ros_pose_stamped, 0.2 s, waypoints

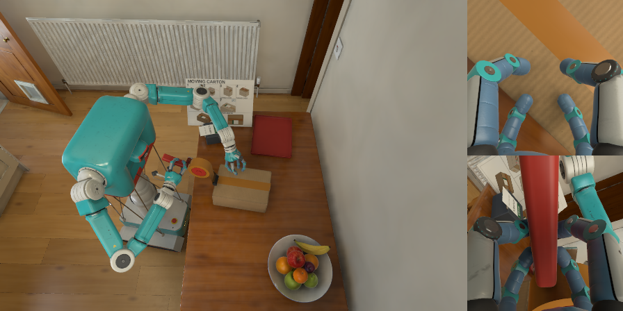R 316 7 982, 5 100 -2, 93 -4 37, 29, tips 0 -22 121, 19 0 120, 0 21 121, -21 0 121. L 600 69 895, 35 -37 -86, -6 -93 37, 44, tips 0 28 123, 28 0 123, 0 -29 123, -29 0 123. Base. Camera 700 -659 2129, -9 55 -83, 98 18 1
right_pose: {position: {x: 0.3159, y: 0.0074, z: 0.9821}, orientation: {x: -0.414, y: -0.581, z: -0.591, w: 0.377}}
right_gripper: {position: 0.0294}
right_thumb: {thumb_x: 0.0000, thumb_y: -0.0221, thumb_z: 0.1211}
right_index: {index_x: 0.0191, index_y: 0.0000, index_z: 0.1204}
right_middle: {middle_x: 0.0000, middle_y: 0.0206, middle_z: 0.1209}
right_ring: {ring_x: -0.0215, ring_y: 0.0000, ring_z: 0.1208}
left_pose: {position: {x: 0.6000, y: 0.0690, z: 0.8950}, orientation: {x: 0.965, y: 0.003, z: 0.179, w: 0.191}}
left_gripper: {position: 0.0437}
left_thumb: {thumb_x: 0.0000, thumb_y: 0.0284, thumb_z: 0.1232}
left_index: {index_x: 0.0284, index_y: 0.0000, index_z: 0.1231}
left_middle: {middle_x: 0.0000, middle_y: -0.0286, middle_z: 0.1230}
left_ring: {ring_x: -0.0285, ring_y: 0.0000, ring_z: 0.1232}
base: {forward: 0.0000, left: 0.0000, turn_left: 0.000}

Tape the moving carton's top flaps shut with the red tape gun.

right_pose: {position: {x: 0.2954, y: 0.0059, z: 0.9718}, orientation: {x: -0.397, y: -0.592, z: -0.602, w: 0.360}}
right_gripper: {position: 0.0143}
right_thumb: {thumb_x: -0.0010, thumb_y: -0.0014, thumb_z: 0.1102}
right_index: {index_x: -0.0093, index_y: 0.0060, index_z: 0.1012}
right_middle: {middle_x: -0.0040, middle_y: -0.0173, middle_z: 0.0839}
right_ring: {ring_x: 0.0146, ring_y: 0.0050, ring_z: 0.0928}
left_pose: {position: {x: 0.5999, y: 0.0686, z: 0.8835}, orientation: {x: 0.965, y: 0.003, z: 0.179, w: 0.191}}
left_gripper: {position: 0.0441}
left_thumb: {thumb_x: 0.0000, thumb_y: 0.0286, thumb_z: 0.1232}
left_index: {index_x: 0.0284, index_y: 0.0000, index_z: 0.1233}
left_middle: {middle_x: 0.0000, middle_y: -0.0290, middle_z: 0.1231}
left_ring: {ring_x: -0.0284, ring_y: 0.0000, ring_z: 0.1233}
base: {forward: -0.0002, left: 0.0000, turn_left: 0.000}
